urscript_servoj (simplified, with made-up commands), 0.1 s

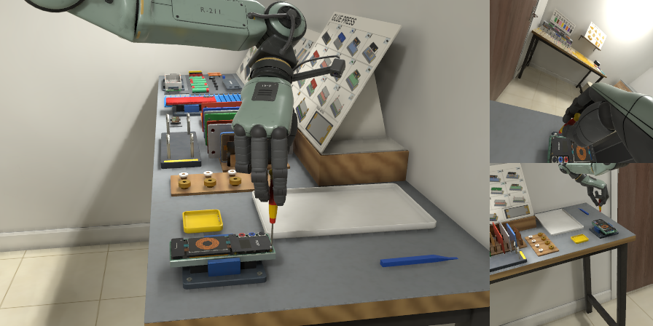R joints 10 46 36 -37 -106 124, 628 -238 133, -7 -11 -99, -72 -69 12, 1, tips 21 44 148, 32 67 150, 8 63 149, -14 50 71. Torso joints 824. Base. Camera 245 -787 425, 49 80 -35, 85 -52 0
servoj([0.1794, 0.7954, 0.6296, -0.6449, -1.8559, 2.1566])
rq_move(252)
set_thumb([0.021, 0.044, 0.148])
set_index([0.032, 0.067, 0.150])
set_middle([0.008, 0.063, 0.149])
set_ring([-0.014, 0.050, 0.071])
set_torso([0.824])
set_base([0.000, 0.000, 0.0000])

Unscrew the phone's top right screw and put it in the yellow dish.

servoj([0.1806, 0.7950, 0.6297, -0.6448, -1.8540, 2.1565])
rq_move(255)
set_thumb([0.023, 0.049, 0.147])
set_index([0.030, 0.061, 0.149])
set_base([0.000, 0.000, -0.0001])
